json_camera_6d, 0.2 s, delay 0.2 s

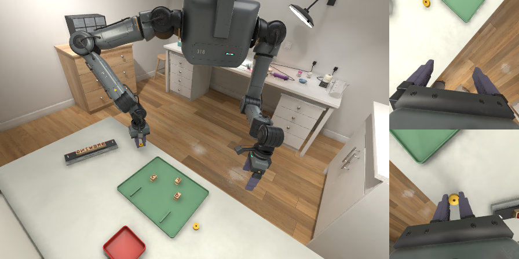R -290 78 1019, -10 77 63, -87 23 -43, 24. L 214 191 757, -21 81 55, 13 -53 84, 94. Base. Camera 1580, 10 -77 -63
{"right": {"position": [-0.290, 0.078, 1.019], "rotation": [0.477, 0.592, -0.650, -0.873, 0.233, -0.428], "gripper": 0.024}, "left": {"position": [0.214, 0.191, 0.757], "rotation": [-0.969, -0.247, -0.003, 0.134, -0.534, 0.835], "gripper": 0.094}, "base": [0.000, 0.000, 0.000]}

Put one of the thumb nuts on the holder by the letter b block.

{"right": {"position": [-0.387, 0.056, 1.024], "rotation": [0.847, 0.398, -0.353, -0.522, 0.493, -0.696], "gripper": 0.021}, "left": {"position": [0.214, 0.191, 0.758], "rotation": [-0.969, -0.247, -0.002, 0.134, -0.534, 0.835], "gripper": 0.094}, "base": [0.000, 0.000, 0.000]}
